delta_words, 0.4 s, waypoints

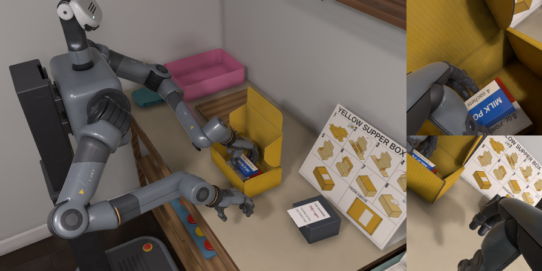R 37 1028 929, 12 99 5, 89 -13 44, 52, tips 17 12 123, 27 81 125, 6 81 124, -16 81 120. L 96 1073 1218, 1 100 0, -89 1 -46, 59, tips 17 -8 124, 27 -83 125, 6 -84 125, -16 -83 121. Base. Camera 1123, -4 61 79, 100 6 0

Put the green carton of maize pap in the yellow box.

R right 0 open 1t500500500i500499501r500500500 L left 1 up 5 tipaway 0 open 4t500501500i500498500m500497500r500498500 B500500500
